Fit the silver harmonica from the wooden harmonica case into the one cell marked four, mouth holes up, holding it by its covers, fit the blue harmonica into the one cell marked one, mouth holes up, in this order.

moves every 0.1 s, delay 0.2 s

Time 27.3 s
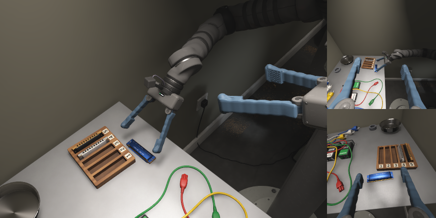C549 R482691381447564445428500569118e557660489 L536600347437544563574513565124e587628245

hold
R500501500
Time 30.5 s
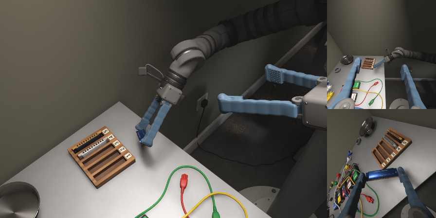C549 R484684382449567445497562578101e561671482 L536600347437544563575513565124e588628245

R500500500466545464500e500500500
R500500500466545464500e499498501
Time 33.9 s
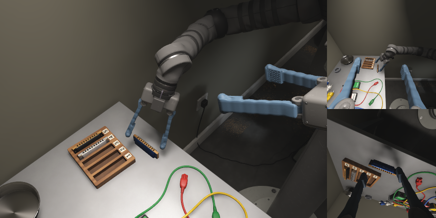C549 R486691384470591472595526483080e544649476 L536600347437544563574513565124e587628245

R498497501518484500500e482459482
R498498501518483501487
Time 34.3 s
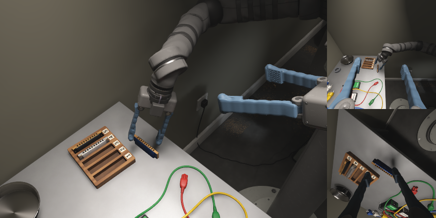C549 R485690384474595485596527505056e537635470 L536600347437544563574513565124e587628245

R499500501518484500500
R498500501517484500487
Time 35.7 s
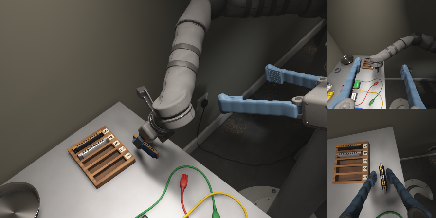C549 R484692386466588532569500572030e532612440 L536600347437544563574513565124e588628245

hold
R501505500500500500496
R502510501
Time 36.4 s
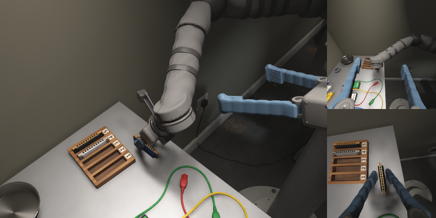C549 R484696386467588532569499572026e532614440 L536600347437544563575513565124e588628245

R500504500
hold
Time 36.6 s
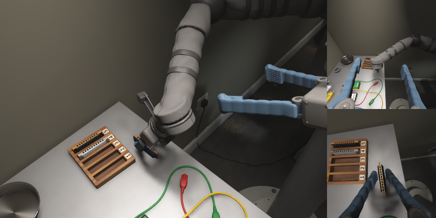C549 R484697386467588532569500572026e532615440 L536600347437544563575513565124e588628245

R500501500
R500501500500501500485
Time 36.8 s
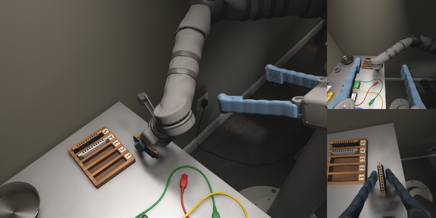C549 R484698386466588532569500572026e532615440 L536600347437544563575513565124e588628245

hold
R500500500
hold
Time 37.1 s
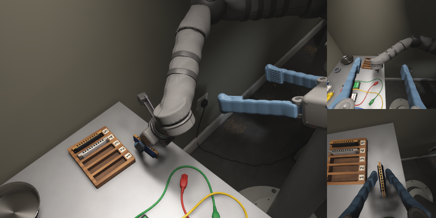C549 R484698386467588533569500572026e532615440 L536600347437544563575513565124e588628245

hold
hold
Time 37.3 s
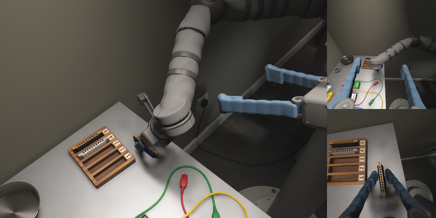C549 R484698386467588533570500572018e532615440 L536600347437544563575513565124e588628245

R500498500500499500500
R500492500500497501492
R499484499500494501500
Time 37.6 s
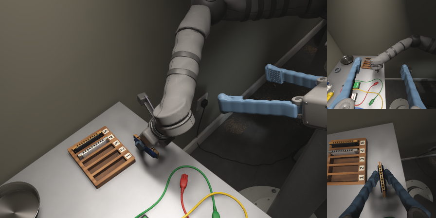C549 R484698386467588533569500572018e532615440 L536600347437544563575513565124e588628245

R498478498500488501500
R497476497500483500500
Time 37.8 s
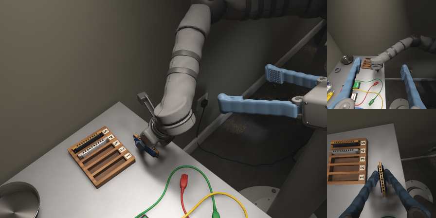C549 R484696386465588532567500574018e532614441 L536600347437544563575513565124e588628245

R495477495500479500500
R492479493500478501500
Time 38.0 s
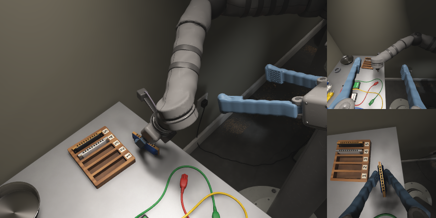C549 R483691385461588527558500582018e532611443 L536600347437544563575513565124e588628245

R489482491500477501500
R487485489499477501500
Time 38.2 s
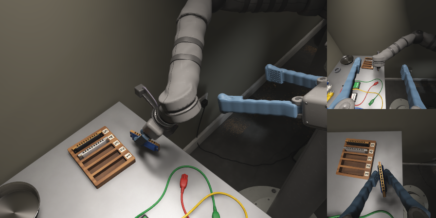C549 R482688384458588523549500587018e532608446 L536600347437544564575513565124e588628245

R484488486499478501500
R482491484499478501500
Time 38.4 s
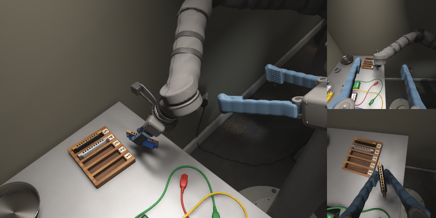C549 R480685382455588517537501593018e532606449 L536600347437544564575513565124e588628245

R480493482500478502500
R479495481500477502500
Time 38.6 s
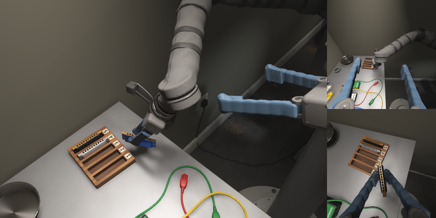C549 R477684380453588511524501597018e532606450 L536600347437544563575513565124e588628245

R479497480500477502500
R478498480499477501500
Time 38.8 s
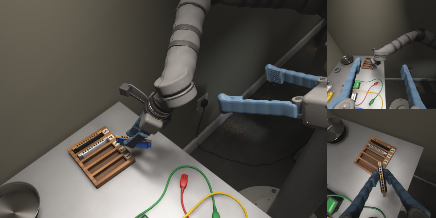C549 R474683377451587505511501599018e532607451 L536600347437544563575513565124e588628245

R478500480499478501500
R479502481499478501500
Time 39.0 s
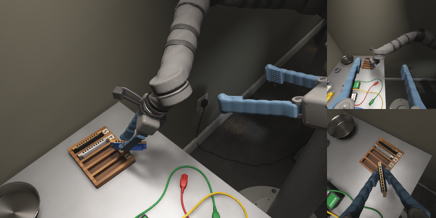C549 R470682373450587498497501600018e532608451 L536600347437544563574513565124e588628245

R481505482499477502500
R482507484500477502500
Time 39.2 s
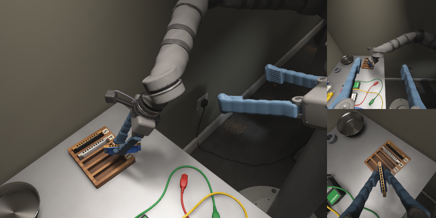C549 R466682370451587491484501599018e532610450 L536600347437544563574513565124e588628245

R485508486500477502500
R487509488499478502500
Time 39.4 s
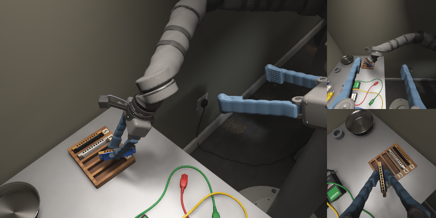C549 R463684367452586484471501596018e532612450 L536600347437544563574513565124e588628245

R491510490499478501500
R493512493499479501500
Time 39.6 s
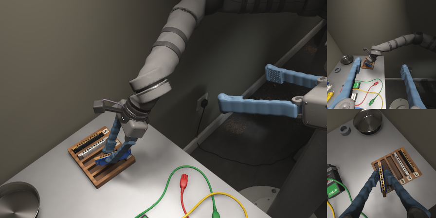C549 R461685364454586478458500591018e532615450 L536600347437544563574513565124e588628245

R496512495500482501500
R498514497500487501500
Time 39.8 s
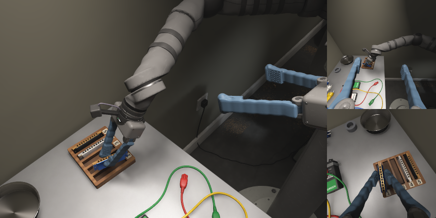C549 R459687363457586472447501585018e532617451 L536600347437544563574513565124e588628245

R499510499500492501500
hold
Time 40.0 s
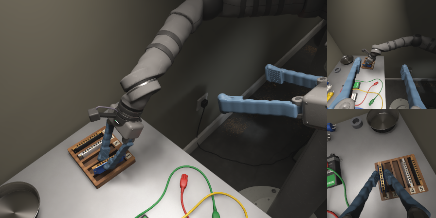C549 R459689363459585468439500579018e532619451 L536600347437544563574513565124e588628245

hold
hold
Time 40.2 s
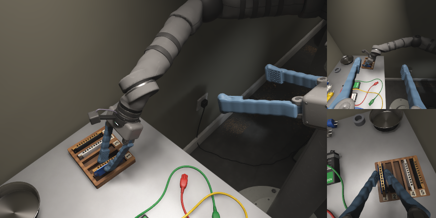C549 R459691362460585467437500577018e532621452 L536600347437544563574513565124e588628245

hold
R500502499
R500504499
R500505499
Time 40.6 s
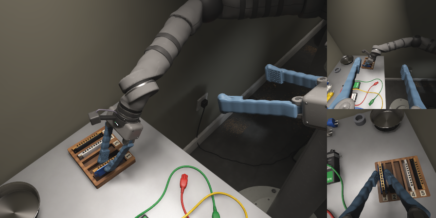C549 R459691362460585467436500577018e532621452 L536600347437544563575513565124e588628245

R501504500
R501503501
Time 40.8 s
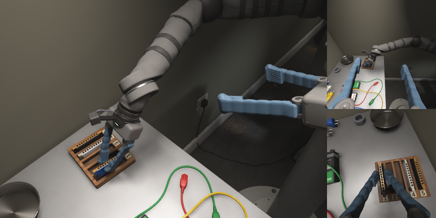C549 R459692362460585467436500577018e532621451 L536600347437544563575513565124e588628245

R501503501500500499500
R501503501501500498500
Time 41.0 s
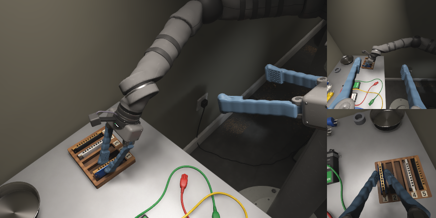C549 R459693362460585467436500577018e532622451 L536600347437544563575513565124e588628245

R501504500502500497500
R500505499503500497500
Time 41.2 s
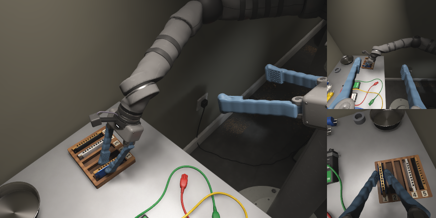C549 R459693362460585467436500577018e532622451 L536600347437544563575513565124e588628245

R499506499503500497500
R499505500
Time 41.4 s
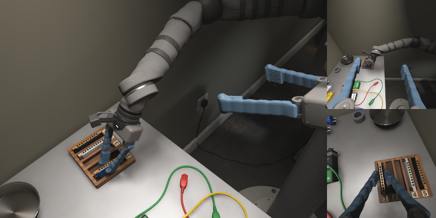C549 R459694362462587468436500577018e532622449 L536600347437544563574513565124e588628245

hold
hold
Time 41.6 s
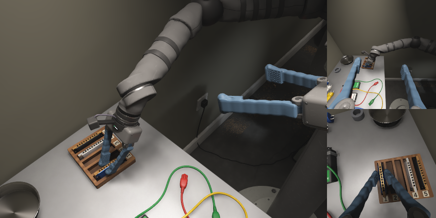C549 R459695362463588470436500577018e532622448 L536600347437544563574513565124e588628245

R500501500500500500510
R500501500500500499505
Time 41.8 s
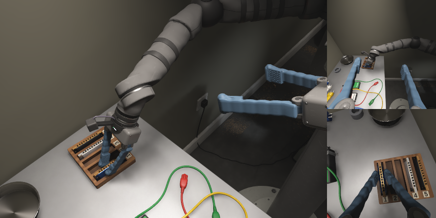C549 R459695362463588470436500577018e532622448 L536600347437544563575513565124e588628245

hold
hold
hold
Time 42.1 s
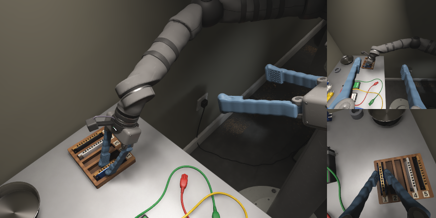C549 R459695362464588470436500577018e532622447 L536600347437544563575513565124e588628245

R500497500
R500490500500500500530
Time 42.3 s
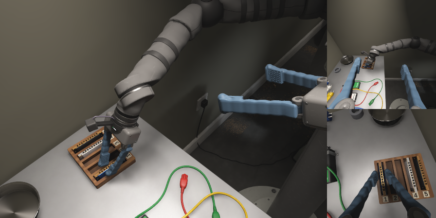C549 R459695362464588470436501577022e532622447 L536600347437544563574513565124e588628245

R500479500
R501469501500500500540
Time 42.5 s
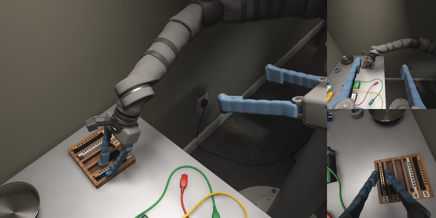C549 R459695362464588470436501577023e532621447 L536600347437544563575513565124e588628245

R505460503500500500540
R511453506500500500540
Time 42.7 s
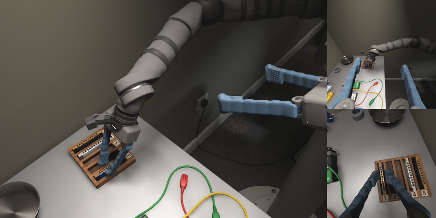C549 R459691362464588470436501577032e532618448 L536600347437544563575513565124e588628245

R515453508500500500540
R517460509500500500540
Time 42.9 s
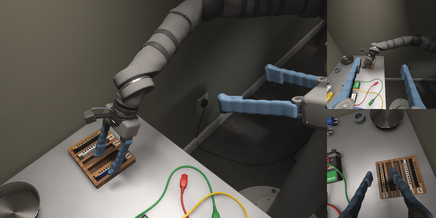C549 R460684363464588470436500577070e532614451 L536600347437544563575513565124e588628245

R514474507500500500522
R509486504
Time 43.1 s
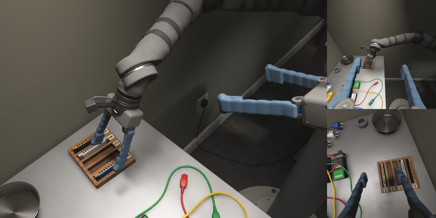C549 R463674365463588470437500577119e532609454 L536600347437544564575513565124e588628245

hold
hold
